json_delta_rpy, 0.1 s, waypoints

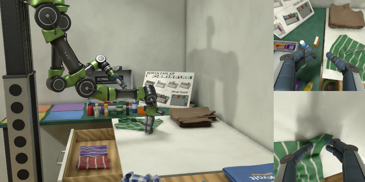R 582 -70 818, -12 7 -99, -50 -87 0, 33, tips 0 -26 145, 12 24 146, -12 24 147. L 480 299 1012, 66 9 -74, 3 -100 -9, 35, tips 0 27 146, 12 -26 147, -12 -25 146. Base. Camera 297 -1696 1326, 13 98 -17, 99 -14 -2

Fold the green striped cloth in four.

{"right": {"position": {"x": 0.5, "y": -21.2, "z": -3.7}, "rotation": {"roll": 0.0, "pitch": 0.2, "yaw": 0.3}, "grip": 0.28, "thumb": {"thumb_x": 0.0, "thumb_y": 0.2, "thumb_z": 0.4}, "index": {"index_x": 0.0, "index_y": 6.1, "index_z": 2.0}, "middle": {"middle_x": 0.0, "middle_y": 0.3, "middle_z": 0.1}}, "left": {"position": {"x": 0.4, "y": -0.5, "z": -0.1}, "rotation": {"roll": -0.1, "pitch": 0.2, "yaw": 0.2}, "thumb": {"thumb_x": 0.0, "thumb_y": -0.7, "thumb_z": 0.4}, "index": {"index_x": 0.0, "index_y": -0.3, "index_z": -0.2}, "middle": {"middle_x": 0.0, "middle_y": -0.6, "middle_z": 0.1}}, "base": {"forward": 0.1, "left": 0.9, "turn_left": 0.0}}
